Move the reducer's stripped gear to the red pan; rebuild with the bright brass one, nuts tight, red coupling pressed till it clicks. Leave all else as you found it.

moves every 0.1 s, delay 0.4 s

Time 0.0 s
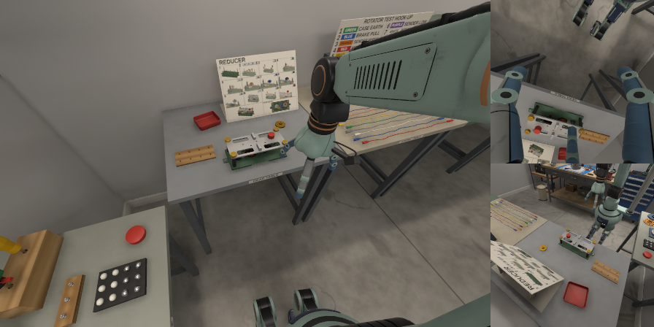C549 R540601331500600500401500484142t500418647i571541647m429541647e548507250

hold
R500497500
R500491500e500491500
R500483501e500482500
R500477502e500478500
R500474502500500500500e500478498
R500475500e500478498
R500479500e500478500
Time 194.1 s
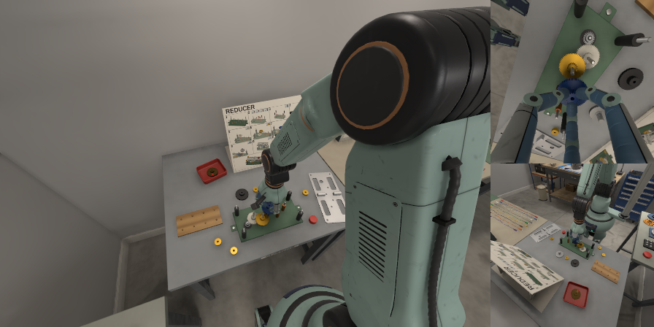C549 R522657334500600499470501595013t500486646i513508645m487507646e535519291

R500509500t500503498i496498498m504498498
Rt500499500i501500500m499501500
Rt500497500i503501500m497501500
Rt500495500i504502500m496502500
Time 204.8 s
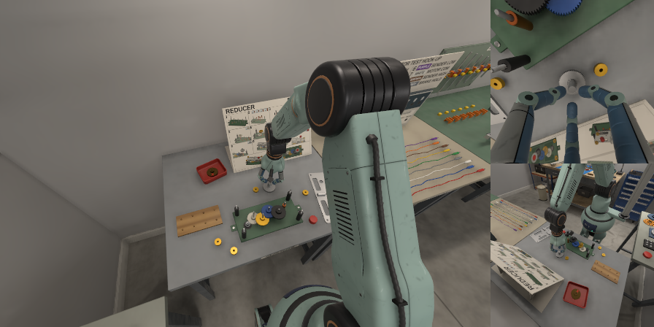C549 R526663368500600499426501568023t500480647i517510647m483510646e537536312

R500515499
R500515500t500505500i496497500m504498500
R500514500
R500512500t500505500i496498500m504498500
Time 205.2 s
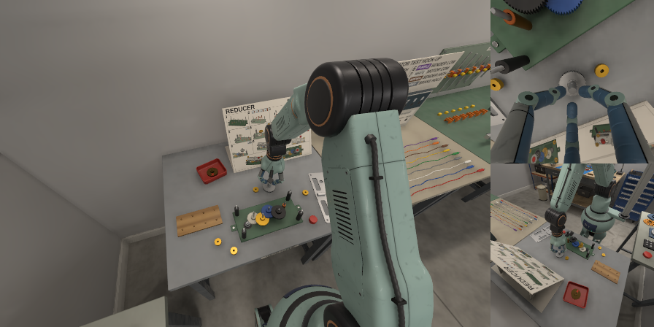C549 R527665368500600499426501567023t500480647i517510647m483510646e537536312

R500507500t500505500i495498500m504498500
Rt500505500i495498500m504498500
Rt500501500i499499500m501500500
Rt500506496i492495495m508495495
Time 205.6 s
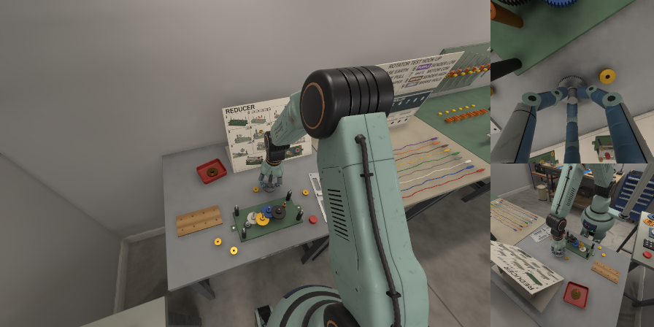C549 R527671368500600499426501567016t500484647i514508647m486508647e536540316

Rt500512493i484491490m516491490
Rt500517490i479488485m520488486
Rt500516491i480489487
Rt500515492
R500498500i481490488
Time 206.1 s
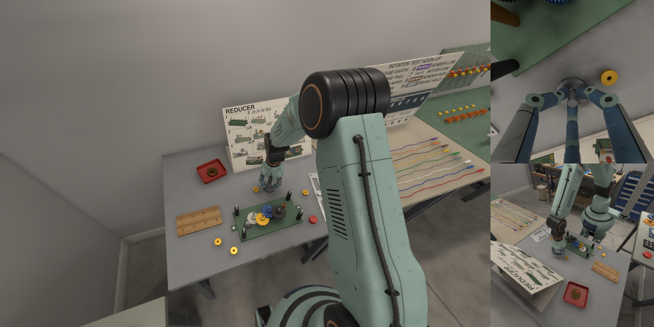C549 R527673368500600499426501567012t500487647i513507647m488507647e536541316

R500496500
R500493500
R500491500
R500492500
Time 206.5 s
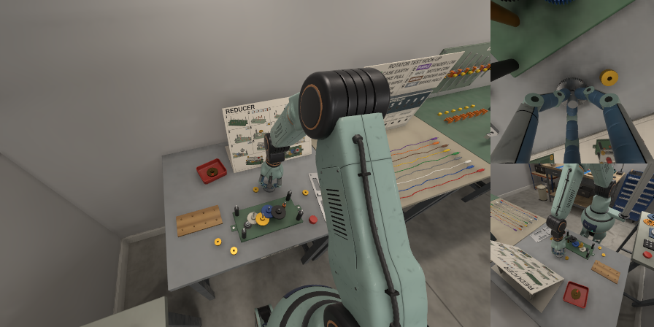C549 R527673368500600499426501567009t500488646i511506646m488506646e536541316

R500495500
hold
R500499500
hold
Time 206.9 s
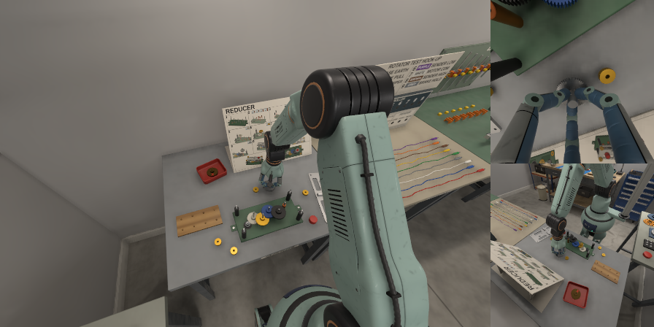C549 R527670368500600499426501567009t500488646i511506646m488506646e536539315

R501498500500501500500
R502493496500506500500
R504486490500511500500
R506477483500512500500
R509471476500512500500
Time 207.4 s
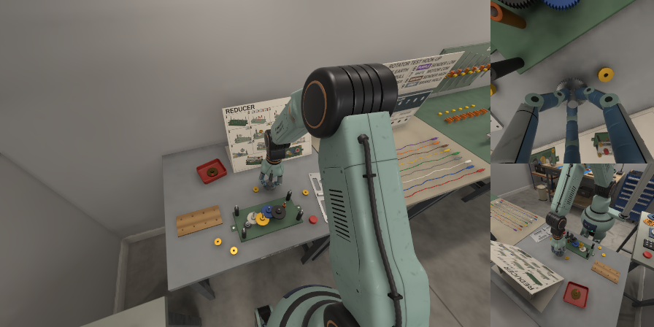C549 R527669368500600499426501568009t500488646i511506646m488506646e536539315

R511468472500513500500
R512468469500513500500
R513474467499512499500
R513482466499512499500
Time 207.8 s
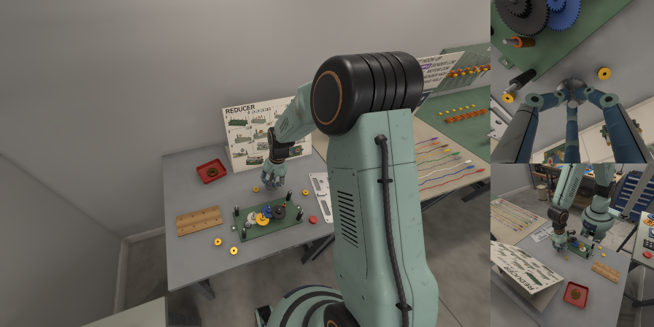C549 R529662362500600499438501578009t500488646i511506646m488506646e538533310

R512495470500513500500
R510507476500512500500
R506513486499509500500
R502513493499506500500
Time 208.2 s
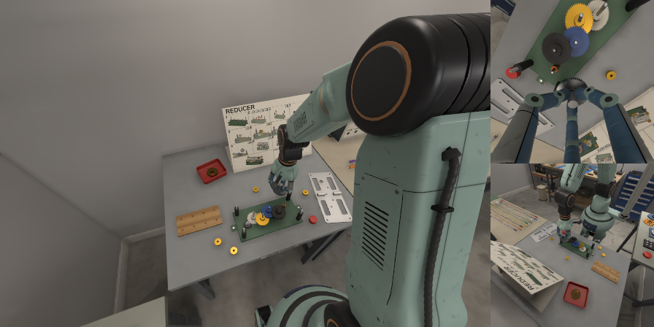C549 R534649348501600500454501589009t500488646i511506646m488506646e541521295

R501508498
hold
R500499500
hold
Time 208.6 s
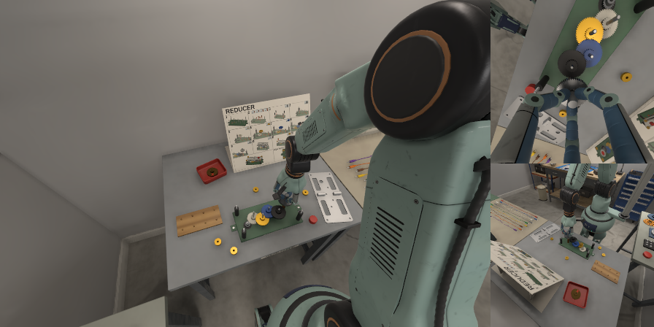C549 R538653339500600499470501595009t500488646i511506646m488506646e543518291

hold
R500501500
R500502500
R500503500
R500503500
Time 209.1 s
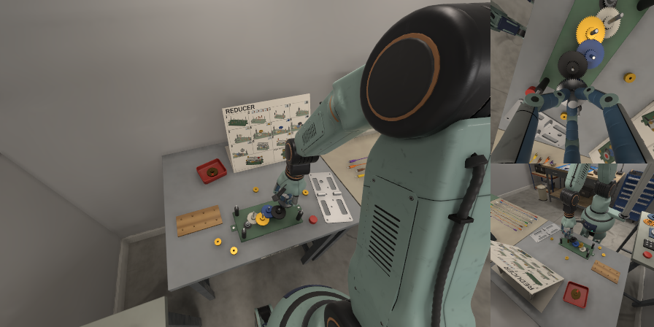C549 R538654339500600499470501595009t500488646i511506646m488506646e543518291

R500503500
R500503500t500514493i480491488m520490487
R500503499
R500503500
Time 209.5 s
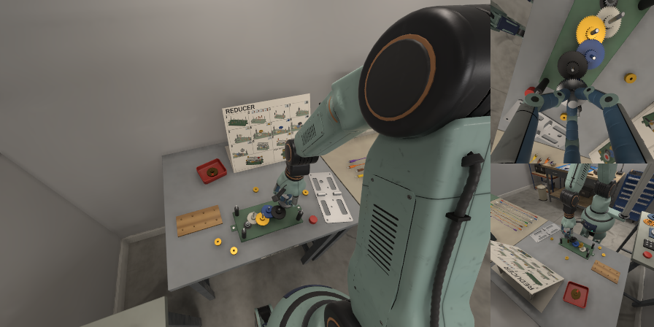C549 R538655339500600499470501595009t500488646i511506646m488506646e543519292

R500501500
hold
hold
R500505500
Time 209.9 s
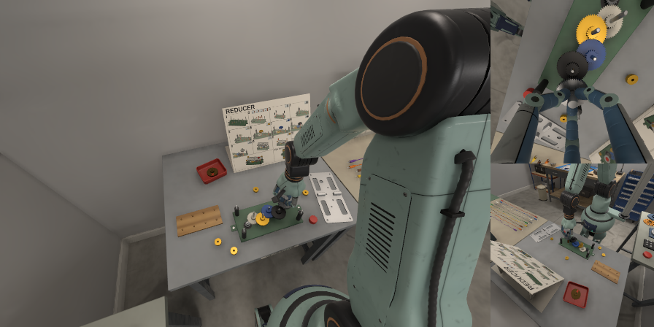C549 R538656339500600499470501595009t500488646i511507646m488507646e543520293

R500510500t500510495i485493491m516492491
R500508500t500504498i495497497m506497497
R500502500t500499500i501501500m499501500
Rt500497500i502502500m497502500
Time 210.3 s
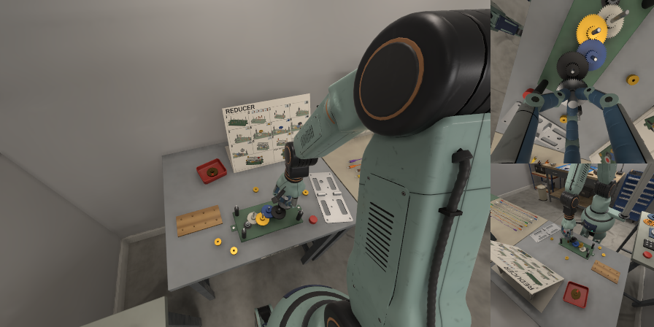C549 R538657339500600499470501595009t500488646i511507646m488507646e543520294

Rt500495500i504502500m496502500
Rt500494500i505503500m495503500
Ri503502500m497502500
hold
